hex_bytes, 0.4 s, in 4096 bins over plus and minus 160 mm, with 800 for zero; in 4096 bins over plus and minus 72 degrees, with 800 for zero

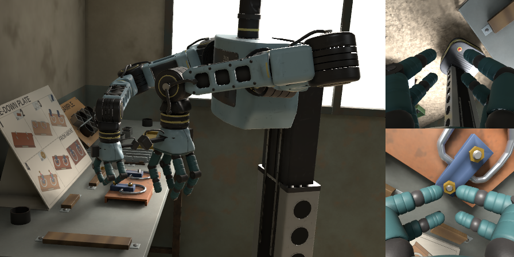R -217 510 1340, 0 100 0, 53 0 -85, 13, tips 19 -15 110, 19 14 109, -19 14 109, -19 -14 109. L -26 375 987, 1 100 -1, -70 1 72, 33, tips 19 25 131, 19 -25 131, -19 -25 131, -19 25 131. Base. Camera 546, 1 24 97, 100 -4 0

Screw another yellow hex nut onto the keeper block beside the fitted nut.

85F8BB8078027FE24AE1D800800800800800800800800800800800800800800800800800800B3A800800800800800800800800800800800800800800800
